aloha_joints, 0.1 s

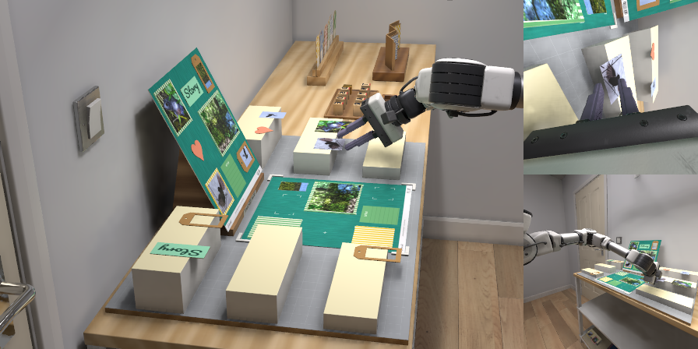R joints -11 100 108 112 146 78 -17, 765 -336 80, 83 -14 -55, 54 -10 84, 24. Torso joints 612. Base. Camera 870 1349 746, 5 -91 -41, -100 -4 -3
[-0.189, 1.753, 1.888, 1.948, 2.540, 1.362, -0.288, 0.22, 0.612, 0.000, 0.000, 0.000]

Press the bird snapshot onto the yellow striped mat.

[-0.183, 1.741, 1.899, 1.915, 2.559, 1.341, -0.284, 0.22, 0.612, 0.000, 0.000, 0.000]
